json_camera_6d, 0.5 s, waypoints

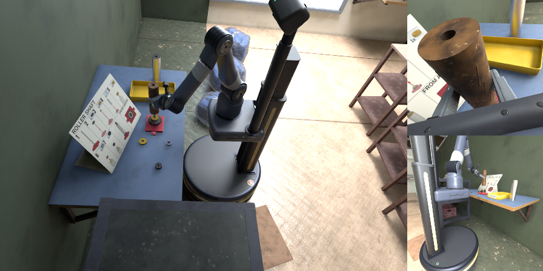R -258 -196 1441, -57 -25 78, 80 -41 44, 51. Base. Camera 1938, 11 -63 -77
{"arm": {"position": [-0.258, -0.196, 1.441], "rotation": [-0.212, -0.876, -0.434, 0.795, -0.412, 0.445], "gripper": 0.051}, "base": [0.000, 0.000, 0.000]}

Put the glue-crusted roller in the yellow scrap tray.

{"arm": {"position": [-0.237, -0.324, 1.290], "rotation": [-0.217, -0.878, -0.426, 0.796, -0.412, 0.444], "gripper": 0.041}, "base": [0.000, 0.000, 0.000]}
